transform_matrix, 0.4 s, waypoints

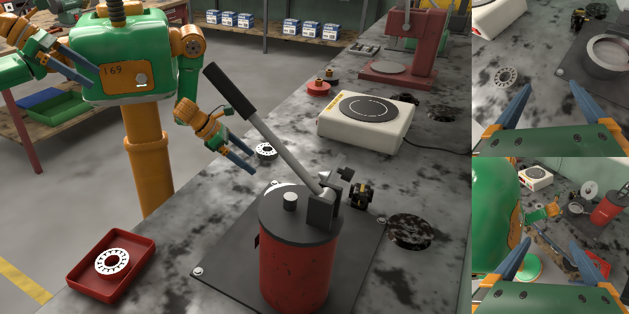R 221 -71 328, 6 75 -66, 100 -7 2, 80. L 274 295 59, 15 70 -70, 98 -20 1, 80. Camera 1079 91 637, -81 16 -56, 22 98 -3
right matrix: 0.030 0.998 0.061 0.221 0.664 -0.065 0.745 -0.071 0.747 0.018 -0.664 0.328; gripper: 0.080
left matrix: 0.136 0.979 0.153 0.274 0.687 -0.204 0.697 0.295 0.714 0.010 -0.700 0.059; gripper: 0.080

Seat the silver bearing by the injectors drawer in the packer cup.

right matrix: 0.029 0.998 0.063 0.221 0.665 -0.066 0.744 -0.071 0.747 0.020 -0.665 0.328
left matrix: -0.193 0.961 -0.199 0.167 0.671 0.278 0.687 0.373 0.716 -0.001 -0.699 0.059
